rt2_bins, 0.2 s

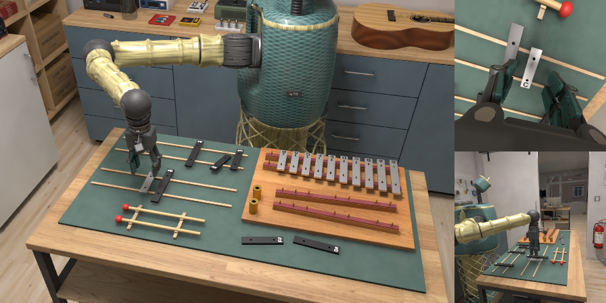R 615 -510 90, 0 1 -100, -19 -98 -1, 57. Base. Camera 1680 -252 977, -79 0 -61, -1 100 1

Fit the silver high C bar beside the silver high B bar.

0 128 128 106 128 128 128 176 128 128 128
